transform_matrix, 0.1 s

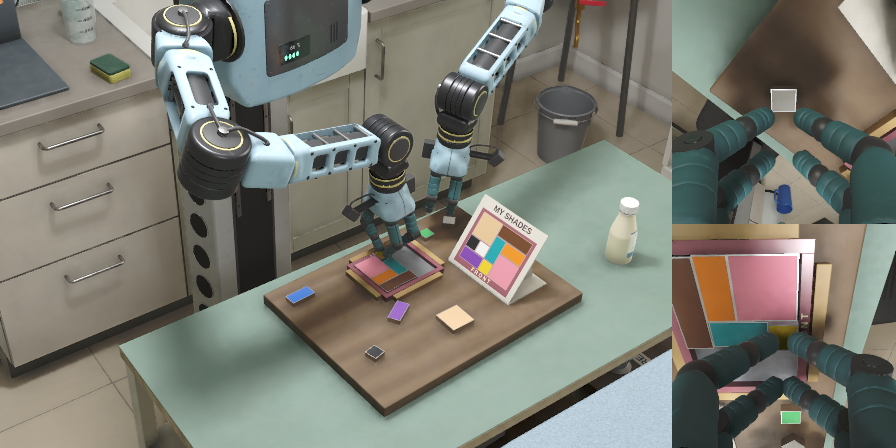R 379 -57 53, 1 10 -99, -99 13 0, 5, tips 18 -11 129, 19 10 129, -19 6 128, -19 -7 128. L 374 79 68, -7 -6 -100, 58 -81 1, 12, tips 19 14 131, 19 -14 131, -19 -14 131, -19 15 131. Base. Camera 1294 -1113 1154, -56 56 -61, 71 71 0
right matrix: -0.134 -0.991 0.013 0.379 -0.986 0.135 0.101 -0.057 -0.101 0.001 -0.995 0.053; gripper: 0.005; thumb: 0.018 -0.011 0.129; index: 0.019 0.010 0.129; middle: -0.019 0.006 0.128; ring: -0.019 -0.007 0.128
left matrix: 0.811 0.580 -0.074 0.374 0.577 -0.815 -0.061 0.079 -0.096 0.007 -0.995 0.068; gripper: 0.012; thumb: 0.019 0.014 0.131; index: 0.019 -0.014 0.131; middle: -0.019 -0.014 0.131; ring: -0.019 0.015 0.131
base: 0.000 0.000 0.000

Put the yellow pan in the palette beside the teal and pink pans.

right matrix: -0.134 -0.991 0.014 0.378 -0.986 0.135 0.100 -0.060 -0.101 0.000 -0.995 0.049; gripper: 0.000; thumb: 0.018 -0.006 0.127; index: 0.019 0.003 0.126; middle: -0.019 0.003 0.127; ring: -0.019 -0.004 0.127
left gripper: 0.013; index: 0.019 -0.015 0.131; middle: -0.019 -0.015 0.131
